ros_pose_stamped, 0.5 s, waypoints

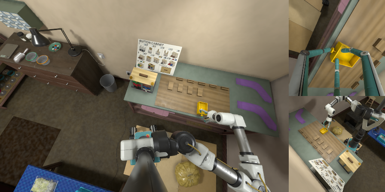R 237 -565 51, 29 -10 -95, 90 -30 31, 41, tips 0 -32 200, 21 12 199, -21 13 200. Base. Camera 92 -16 1031, 35 -3 -94, -9 -100 0
pose: {position: {x: 0.2374, y: -0.5653, z: 0.0506}, orientation: {x: 0.802, y: 0.577, z: 0.092, w: 0.127}}
gripper: {position: 0.0405}
thumb: {thumb_x: 0.0000, thumb_y: -0.0316, thumb_z: 0.1999}
index: {index_x: 0.0209, index_y: 0.0119, index_z: 0.1991}
middle: {middle_x: -0.0208, middle_y: 0.0127, middle_z: 0.1996}
base: {forward: 0.0000, left: 0.0000, turn_left: 0.000}

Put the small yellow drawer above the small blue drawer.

pose: {position: {x: 0.2349, y: -0.5645, z: 0.0394}, orientation: {x: 0.802, y: 0.576, z: 0.092, w: 0.127}}
gripper: {position: 0.0407}
thumb: {thumb_x: 0.0000, thumb_y: -0.0319, thumb_z: 0.1999}
index: {index_x: 0.0209, index_y: 0.0113, index_z: 0.1991}
middle: {middle_x: -0.0209, middle_y: 0.0127, middle_z: 0.1996}
